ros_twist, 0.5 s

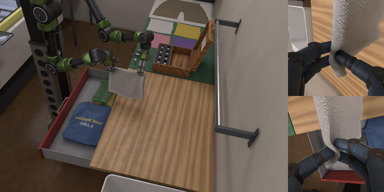R 393 -125 1085, 20 31 -93, -11 -93 -34, 0, tips 0 -10 142, 12 5 143, -12 6 145. L 583 -123 1086, 2 -73 -68, 3 68 -73, 0, tips 0 7 141, 12 -11 145, -12 -10 145. Base. Camera 782 -1330 2128, -9 70 -71, 97 22 9

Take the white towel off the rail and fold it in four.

right_twist: {linear: {x: 0.011, y: 0.009, z: -0.003}, angular: {x: -0.01, y: 0.01, z: 0.00}}
right_gripper: {position: 0.000}
right_thumb: {thumb_x: 0.000, thumb_y: 0.000, thumb_z: 0.000}
right_index: {index_x: 0.000, index_y: 0.000, index_z: 0.000}
right_middle: {middle_x: 0.000, middle_y: 0.000, middle_z: 0.000}
left_twist: {linear: {x: 0.012, y: 0.009, z: -0.006}, angular: {x: -0.01, y: 0.01, z: 0.00}}
left_gripper: {position: 0.000}
left_thumb: {thumb_x: 0.000, thumb_y: 0.000, thumb_z: 0.000}
left_index: {index_x: 0.000, index_y: 0.000, index_z: 0.000}
left_middle: {middle_x: 0.000, middle_y: 0.000, middle_z: 0.000}
cmd_vel: {linear: {x: 0.004, y: 0.003}, angular: {z: 0.002}}
